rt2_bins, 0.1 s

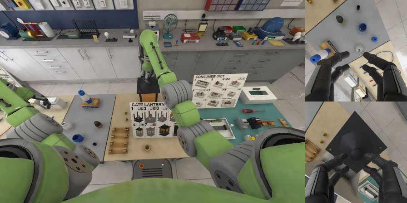R 631 -4 299, 0 1 -100, 71 -70 0, 39, tips 18 -28 147, 18 28 146, -18 26 146, -18 -26 146. L 408 597 310, 0 -1 -100, -83 56 -1, 32, tips 18 24 146, 18 -24 147, -18 -25 146, -18 25 147. Base. Head -2 56. Camera 106 1 797, 55 -3 -83, -4 -100 0

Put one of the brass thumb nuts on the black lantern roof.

0 126 123 136 128 128 128 175 128 128 128 128 128 128 128 128 128 128 128 128 135 114 122 128 126 125 189 128 128 128 128 128 128 128 128 128 128 128 128 128 128 128 128 128
